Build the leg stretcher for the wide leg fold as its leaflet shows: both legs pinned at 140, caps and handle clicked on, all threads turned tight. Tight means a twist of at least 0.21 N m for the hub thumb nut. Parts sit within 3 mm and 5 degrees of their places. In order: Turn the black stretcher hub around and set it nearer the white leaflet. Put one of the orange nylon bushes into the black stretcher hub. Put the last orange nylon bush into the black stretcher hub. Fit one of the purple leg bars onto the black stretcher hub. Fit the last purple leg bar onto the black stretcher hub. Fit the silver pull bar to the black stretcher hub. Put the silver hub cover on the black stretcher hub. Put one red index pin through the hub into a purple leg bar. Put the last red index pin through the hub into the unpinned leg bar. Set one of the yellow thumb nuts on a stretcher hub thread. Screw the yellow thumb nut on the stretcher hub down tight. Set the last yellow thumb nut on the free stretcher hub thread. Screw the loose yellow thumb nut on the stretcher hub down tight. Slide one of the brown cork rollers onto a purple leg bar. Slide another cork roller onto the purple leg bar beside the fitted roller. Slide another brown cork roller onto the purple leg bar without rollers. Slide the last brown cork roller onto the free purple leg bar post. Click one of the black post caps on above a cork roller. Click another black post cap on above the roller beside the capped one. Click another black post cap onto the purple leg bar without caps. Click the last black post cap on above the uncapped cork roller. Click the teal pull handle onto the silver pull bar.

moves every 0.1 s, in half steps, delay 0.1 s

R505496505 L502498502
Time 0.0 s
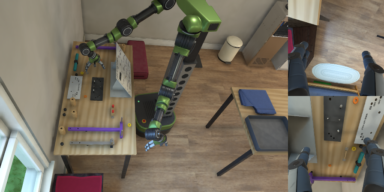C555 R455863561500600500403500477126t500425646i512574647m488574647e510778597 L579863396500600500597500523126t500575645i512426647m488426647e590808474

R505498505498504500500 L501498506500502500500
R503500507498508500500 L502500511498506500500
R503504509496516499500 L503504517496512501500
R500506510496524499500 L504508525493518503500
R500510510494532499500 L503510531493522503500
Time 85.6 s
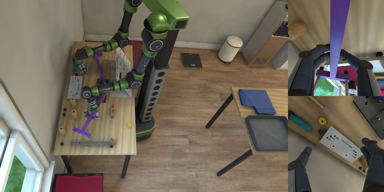C555 R421873565501600500573499431122t500430645i512569647m488569646e504813602 L459883456484597481593509464015t500515644i512483646m488483646e533813500

hold
hold
hold
R499508487500490500500 L499496514
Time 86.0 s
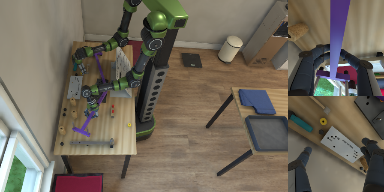C555 R420873566501600499573499431122t500430645i512569647m488569646e504813602 L458883457484597481593508464015t500515644i512483646m488483646e533813500

R493520476500478500500 L492500533
R486538457500460500500 L484506556500500502500
R479554441498446500500 L480514567
R475568426498432500500 L481520561501500502500
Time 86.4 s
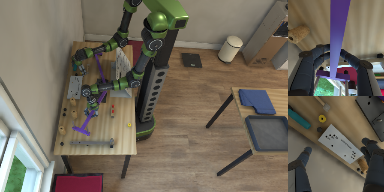C555 R419876562501600500579499438122t500430645i512569647m488569646e503813601 L457884461484597481593509464015t500515644i512483646m488483646e532813501

R474576420498424500500 L487524546t500472485
R475576424498424501500 L493522527
R481570434498430501500 L496516516
R487560452498444501500
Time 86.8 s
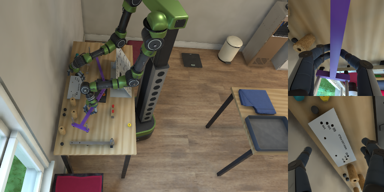C555 R415887551502600500596498472122t500430645i512569647m488569646e498811596 L454888469483597481593509464015t500515644i512483646m488483646e531812502

R491546467498456501500 L501500506
R496534483498470501500
R497522489498480501500
hold
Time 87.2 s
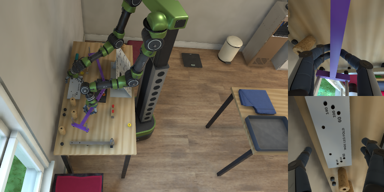C555 R413896544502600500600498500122t500430645i512569647m488569646e494810593 L454890470483597482593510464015t500515644i512483646m488483646e530812502

R500504498500494500500
hold
hold
hold
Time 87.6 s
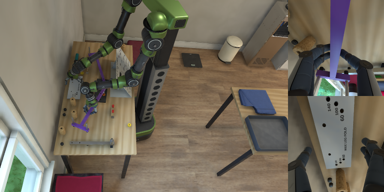C555 R413898543502600500600498505122t500430645i512569647m488569646e493810593 L454890470483597482593510464015t500515644i512483646m488483646e530812502

hold
L501494502
hold
L501492504
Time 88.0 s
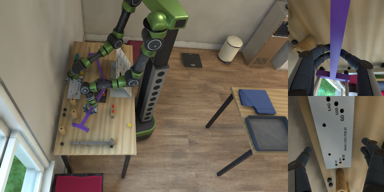C555 R413898543502600500600498505122t500430645i512569647m488569646e493810593 L454890470483597482593510464015t500515644i512483646m488483646e530812502

hold
hold
hold
hold
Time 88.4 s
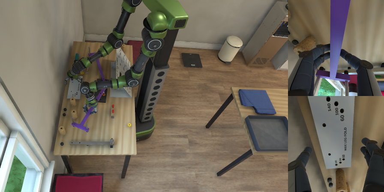C555 R413898543502600500600498505122t500430645i512569647m488569646e493810593 L454889470483597482593510464015t500515644i512483646m488483646e530812502

L501510502
L500522502498502500500
L500528502
L500520500
L502514500500500502500
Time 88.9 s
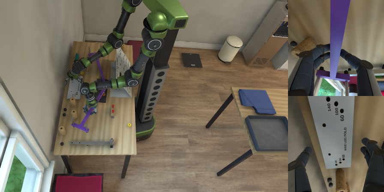C555 R413898543502600500600498505122t500430645i512569647m488569646e493810593 L454893470483597481593509463015t500515644i512483646m488483646e529812502

L504508501
L503506503
L503504503
L501502502
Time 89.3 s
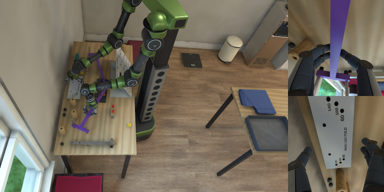C555 R413898543502600500600498505122t500430645i512569647m488569646e493810593 L454895470482597481592510463015t500515644i512483646m488483646e528812502

hold
hold
hold
hold
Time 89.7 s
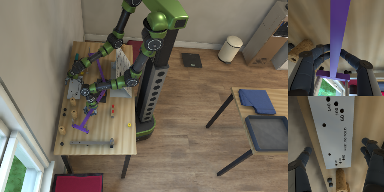C555 R413898543502600500600498505122t500430645i512569647m488569646e493810593 L454896470482597481592510463015t500515644i512483646m488483646e528812502

L502502500
L504512501
L502524500
L502532500
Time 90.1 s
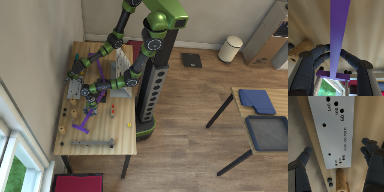C555 R413898543502600500600498505122t500430645i512569647m488569646e493810593 L454897470482597481592510463015t500515644i512483646m488483646e528812502

L502534500
L503532503
L503524503
L503516503
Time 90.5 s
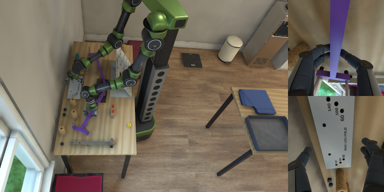C555 R413898543502600500600498505122t500430645i512569647m488569646e493810593 L454903470482597481592510463015t500515644i512483646m488483646e525811501

L501508502
hold
L502498500
hold
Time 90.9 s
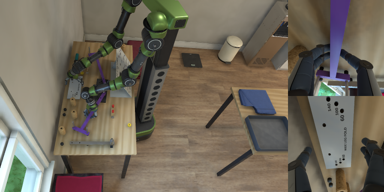C555 R413898543502600500600498505122t500430645i512569647m488569646e493810593 L454906470482597481592510463015t500515644i512483646m488483646e523810501

hold
hold
Lt500473486i500528485m500527487
hold
L504498501
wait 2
R501498502 L504500501t500479490i500522490m500521491
R501498504 L502498500t500493497i500508497m500507497
Lt500501500i500499500m500499500
R501500502498502500500 L504496501t500502500i500498500m500498500
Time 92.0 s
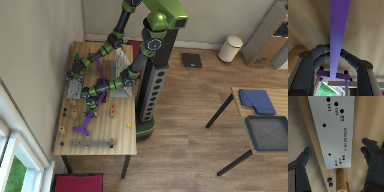C555 R413898543502600500600498505122t500430645i512569647m488569646e493810593 L454906470482597481592510463016t500516644i512483646m488482646e523810501

L504488501t500503500i500497500m500497500
L502478500t500504500i500497500m500497500
L502458499500502498500t500512501i500488500m500488500
L505442495503508497500t500515501i500487500m500487500
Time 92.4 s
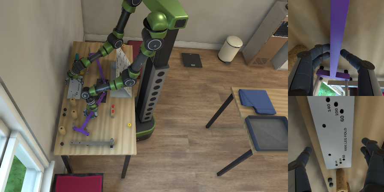C555 R413898543502600500600498504122t500430645i512569647m488569646e493810593 L454905470482597481592510463023t500520645i512479647m488479647e524811501

L510428474510528494500
L520424449517550490500t500507500
L533438413525570483500
L545458383526582477500i500499500
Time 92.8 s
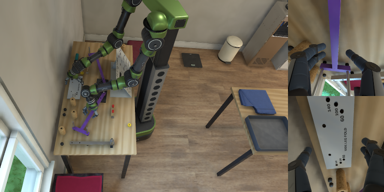C555 R413898543502600499600498504122t500430645i512569647m488569646e493810593 L455895467483598487588509453050t500534645i512467647m488467647e529812501

L554482361525586475500
L559500350521586472500
L562512346515584471500
R501498502 L559516348511580470500
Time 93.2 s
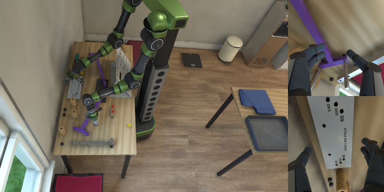C555 R413898543502600500600498504122t500430645i512569647m488569646e493810593 L462890448494600507560509421052t500535645i512466647m488466647e530812496

L556518359507574471500
L550516376504564474500
L540514403503552480500
L530510427502540484500
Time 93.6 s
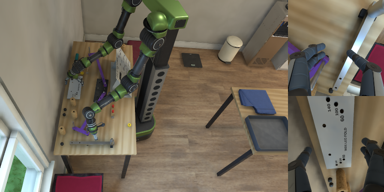C555 R413898543502600500600498504122t500430645i512569647m488569646e493810593 L472893425514598512525509403052t500535645i512466647m488466647e525809486

L520506451500528490500
L514502468499518494500
hold
L503498495499504498500
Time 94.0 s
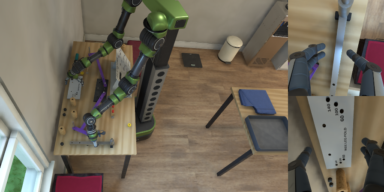C555 R413898543502600500600498504122t500430645i512569647m488569646e493810593 L476895415523597510507509401052t500535645i512466647m488466647e522806480

hold
L501498502
hold
hold
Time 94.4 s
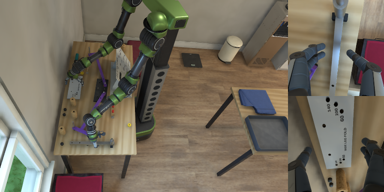C555 R413898543502600500600498504122t500430645i512569647m488569646e493810593 L476895414524597509505508400052t500535645i512466647m488466647e521806480

hold
hold
hold
R501498504
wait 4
R502514500502498500500
R502532500
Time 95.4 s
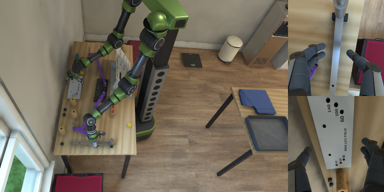C555 R413898544502600500600498504122t500430645i512569647m488569646e493810593 L476895414524597509505508400052t500535645i512466647m488466647e521806480

R500546500
R500550500
R500540500
R502528500
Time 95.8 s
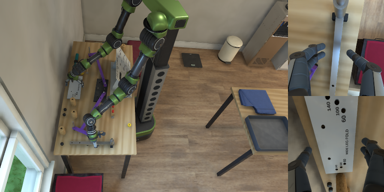C555 R412904543502600501600498505122t500430645i512569647m488569646e490808591 L476895414524597509505508400052t500535645i512466647m488466647e521806480

R501514502
R503506503
hold
L501498504
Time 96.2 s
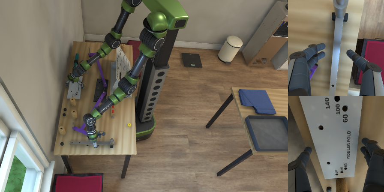C555 R413908543502600501600498505122t500430645i512569647m488569646e488807589 L476895414524597509505508400052t500535645i512466647m488466647e521806480

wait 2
R500500502498500501500t500505500i500495500m500495500
hold
R501502504t500505500i500495500m500495500
R501502502t500505500i500496500m500495500
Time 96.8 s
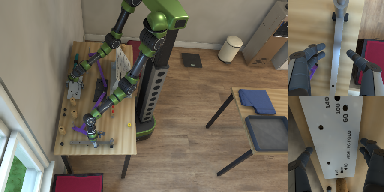C555 R412908543502600500600498505114t500434646i512565647m488565647e489807589 L476895414524597509505508400052t500535645i512466647m488466647e521806480

Rt500505500i500496500m500495500
Rt500504500i500496500m500495500
Rt500504500i500496500m500499500
Rt500504500i500501500
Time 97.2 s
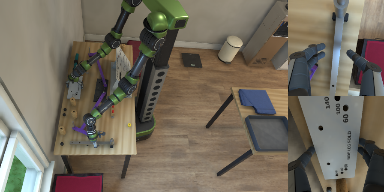C555 R413908543502600500600498505103t500440646i512560647m488560646e488807589 L476895414524597509505508400052t500535645i512466647m488466647e521806480

Rt500506501i500496501m500494501
Rt500521501i500483502m500482502
Rt500535498i500470500m500470500
Rt500539497i500468500m500467500
Rt500540496i500467499m500466499
hold
R503494505500502500500 L502496500
R505488505 L504494499500502502500
R508474510500508500500
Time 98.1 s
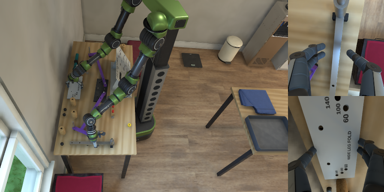C555 R412908543502600500600498505098t500443646i512559647m488559647e488807589 L476895414524597509505508400052t500535645i512466647m488466647e521806480

R511458515500512500500 L504494501
R522448530500526500500
R535442550500544500500
R553444570500562500500
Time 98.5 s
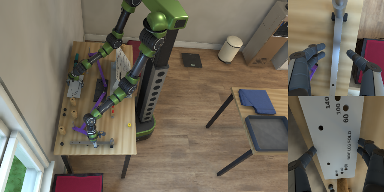C555 R414904545502600500600498499098t500443646i512559647m488559647e493809592 L476894413524597509504508400052t500535645i512466647m488466647e522807480

R563448587500578500500
R571452597500586500500
R574456602500592500500
R576460605500594500500
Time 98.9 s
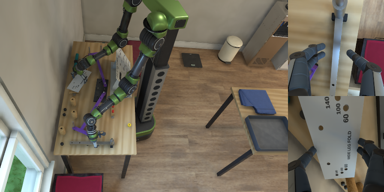C555 R423896557502600499592498462098t500443646i512559647m488559647e504813601 L476894413524597509504508400052t500535645i512466647m488466647e522807480

R576462605502594500500
R576464605502594500500
R576466605502594500500
R573472600500590498500
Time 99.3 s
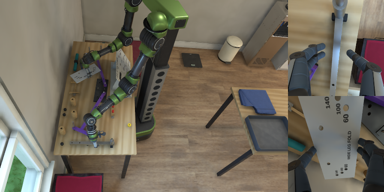C555 R434890573500600498562498422098t500443646i512559647m488559647e514815609 L476894414524597509504508400052t500535645i512466647m488466647e522807480

R566480592500582498500
R556492577500568498500
R545504560500554498500
R533510543502538499500
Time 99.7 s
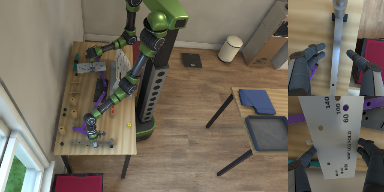C555 R445886588499600497521498402098t500443646i512559647m488559647e523814614 L476894414524597509504508400052t500535645i512466647m488466647e522806480

R522508530502526500500
R514506518
R508502510500508500500
hold
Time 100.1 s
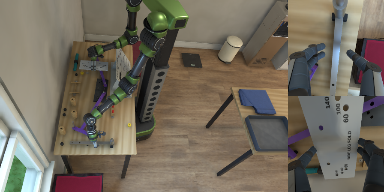C555 R449888594499600498503498400098t500443646i512559647m488559647e525814615 L476894414524597509504508400052t500535645i512466647m488466647e522806480

hold
hold
L502516500t500495500i500505500m500505500
L502534500
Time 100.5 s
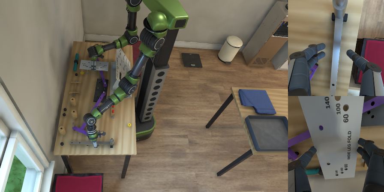C555 R449888594499600498501498400098t500443646i512559647m488559647e525814615 L476894414524597509504508400052t500535645i512466647m488466647e522806480

L502550500t500495500i500505500m500505500
L502554500t500495500i500505500m500505500
L502546500t500495500i500505500m500505500
L501534502t500495500i500505500m500505500
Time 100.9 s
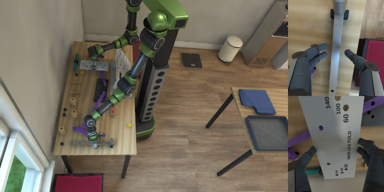C555 R449888594499600498501498400098t500443646i512559647m488559647e525814615 L476901413524597509504508400041t500529645i512472647m488471647e519804477

Lt500495500i500505500m500505500
L501508502t500495500i500505500m500505500
Lt500495500i500505500m500505500
Lt500495500i500505500m500505500
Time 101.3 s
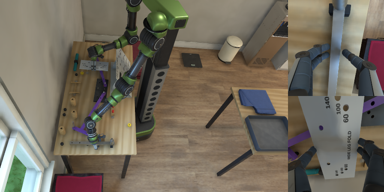C555 R449888594499600498501498400098t500443646i512559647m488559647e525814615 L476905413524597509504508400028t500523645i512478647m488477647e516802475

Lt500495500i500505500m500505500
Lt500495500i500505500m500505500
Lt500499500i500500499m500502500
Lt500488495i500510496m500510496
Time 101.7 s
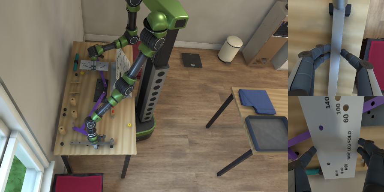C555 R449888594499600498501498400098t500443646i512559647m488559647e525814615 L476906414524597509504508400019t500518646i512481647m488482647e516802475

Lt500476488i500520492m500519492
Lt500468480i500527487m500526487
Lt500469482i500526488
Li500527488m500526488
hold
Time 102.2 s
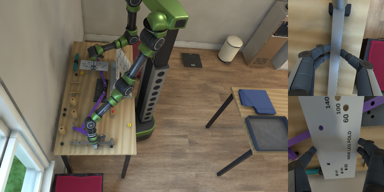C555 R449888594499600498501498400098t500443646i512559647m488559647e525814615 L476906413524597509504508400015t500515644i512483646m488483646e516802475

hold
L502494500
hold
hold
hold
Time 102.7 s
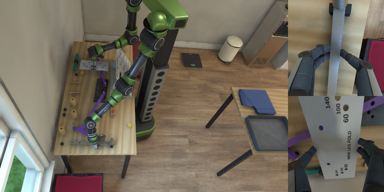C555 R449888594499600498501498400098t500443646i512559647m488559647e525814615 L477906413524597509504508400015t500515644i512483646m488483646e516802475

L501488502498498501500
L503478505
L506464510498494500500
L510450519500490500500
L519442540500480500500
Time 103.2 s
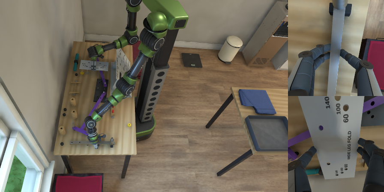C555 R449888594499600498501498400098t500443646i512559647m488559647e525814615 L477904414523597508506507400015t500515644i512483646m488483646e518804477

L528442562500468500500
L539446586502456500500
L546450600502448500500
L550454607502444500500
